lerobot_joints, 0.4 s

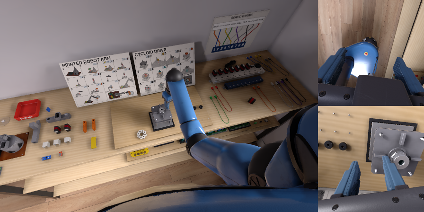R joints 0 21 85 0 -106 -16, 561 -211 1012, 0 0 -100, -28 96 0, 44. L joints 86 -2 115 0 -113 0, 102 548 1012, 0 1 -100, 100 -8 0, 94. Torso joints 845. Base. Head -15 57. Camera 98 -17 1758, 53 -14 -84, -26 -97 0
{"right_j1.pos": -0.5, "right_j2.pos": 21.1, "right_j3.pos": 84.8, "right_j4.pos": 0.1, "right_j5.pos": -105.8, "right_j6.pos": -15.9, "right_grip.pos": 47, "left_j1.pos": 86.2, "left_j2.pos": -2.0, "left_j3.pos": 115.1, "left_j4.pos": 0.0, "left_j5.pos": -112.7, "left_j6.pos": -0.5, "left_grip.pos": 100, "t1.pos": 845.0, "forward.pos": 0.0, "left.pos": 0.0, "turn_left.pos": 0.0, "pan.pos": -14.8, "tilt.pos": 56.9}

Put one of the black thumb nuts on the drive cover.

{"right_j1.pos": 6.8, "right_j2.pos": 22.5, "right_j3.pos": 72.2, "right_j4.pos": -0.2, "right_j5.pos": -94.6, "right_j6.pos": -46.3, "right_grip.pos": 38, "left_j1.pos": 86.2, "left_j2.pos": -2.0, "left_j3.pos": 115.0, "left_j4.pos": 0.0, "left_j5.pos": -112.7, "left_j6.pos": -0.5, "left_grip.pos": 100, "t1.pos": 845.0, "forward.pos": 0.0, "left.pos": 0.1, "turn_left.pos": 0.0, "pan.pos": -14.8, "tilt.pos": 56.9}
